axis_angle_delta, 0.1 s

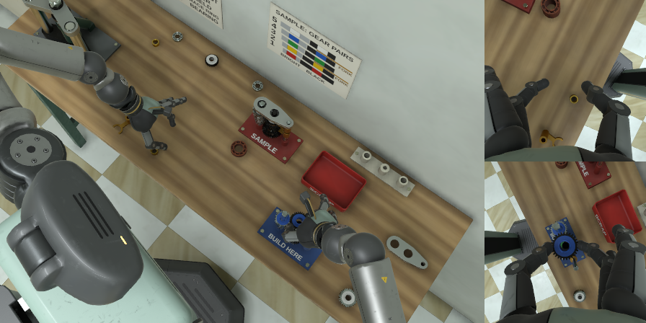R 455 -91 185, 8 46 -88, 99 -17 0, 36, tips 0 -28 145, 23 78 145, 0 25 146, -23 77 145. L 364 333 94, 26 -40 -88, -84 -55 0, 52, tips 0 36 145, 23 -102 130, 0 -34 146, -23 -101 130. Base. Camera 154 -229 1448, 22 26 -94, 76 -65 0

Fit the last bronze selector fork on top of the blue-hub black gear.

right position: 0.0 0.0 0.0; rotation: 0.98 0.04 0.17 0.1; gripper: 2.1; thumb: 0.0 1.7 -0.5; index: 0.0 0.0 0.0; middle: 0.0 -2.5 -0.9; ring: 0.0 0.0 0.0
left position: -1.6 5.2 -0.6; rotation: 0.05 -0.04 1.00 6.5; gripper: 5.3; thumb: 0.0 0.0 0.0; index: 0.0 0.0 0.0; middle: 0.0 0.0 0.0; ring: 0.0 -0.1 -0.1
base: 0.0 0.0 0.0
